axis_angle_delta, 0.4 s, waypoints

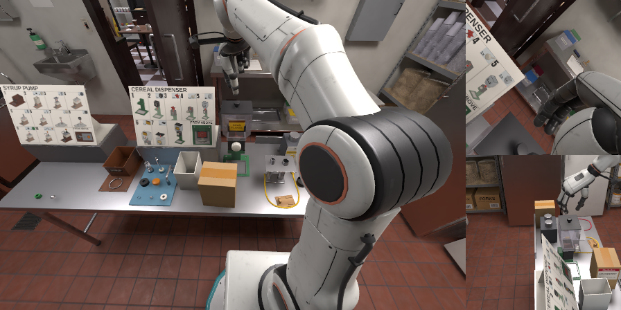R 663 177 480, 7 -17 -98, 98 22 3, 41, tips 22 35 177, 33 98 178, 9 98 178, -14 57 91, -31 56 82. Base. Camera 21 160 778, 68 2 -73, 3 -100 0

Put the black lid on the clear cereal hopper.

position: 0.0 0.1 0.3; rotation: -0.16 0.99 0.03 0.2; gripper: 4.1; thumb: 0.0 0.0 0.0; index: 0.0 0.0 0.0; middle: 0.0 0.0 0.0; ring: 0.0 0.0 0.2; little: 0.0 0.0 0.2
base: 0.0 0.0 0.0
